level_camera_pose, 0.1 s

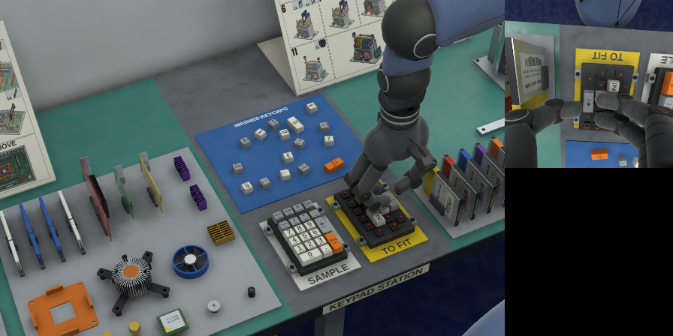R 197 1069 971, 0 100 0, -91 0 -42, 18, tips 0 -21 159, 15 19 159, -15 19 160. Camera 1964, -2 72 70, 100 3 0
R549767493500600500409500458018t500500500i500500500m500500500

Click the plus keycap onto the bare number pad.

R547767492496600498409495458018
